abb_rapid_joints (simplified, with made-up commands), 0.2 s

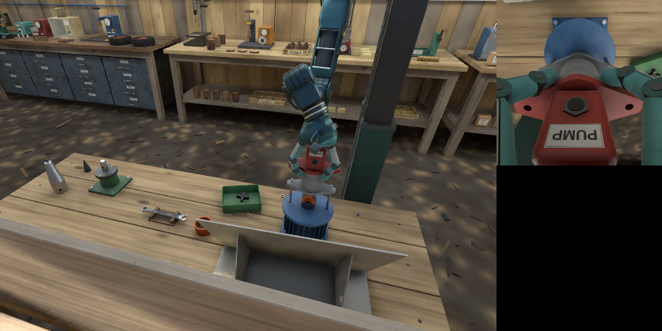R joints -85 20 101 38 -101 126, 51 423 253, -1 0 -100, 89 -45 -1, 67, tips 0 -37 151, 31 18 151, -45 26 153. Torso joints 833. Base. Camera 3 1066 692, 29 -78 -56, -94 -34 -1
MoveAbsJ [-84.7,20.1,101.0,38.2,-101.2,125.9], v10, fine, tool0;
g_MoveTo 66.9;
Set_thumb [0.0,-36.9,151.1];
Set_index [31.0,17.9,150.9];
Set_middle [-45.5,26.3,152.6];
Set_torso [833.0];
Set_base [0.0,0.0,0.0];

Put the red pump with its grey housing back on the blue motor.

MoveAbsJ [-84.7,19.4,99.8,38.0,-99.9,124.9], v60, fine, tool0;
g_MoveTo 51.8;
Set_thumb [-1.0,-18.0,144.2];
Set_index [-5.0,13.9,135.9];
Set_middle [4.5,-0.8,127.6];
Set_base [-0.2,0.0,0.0];
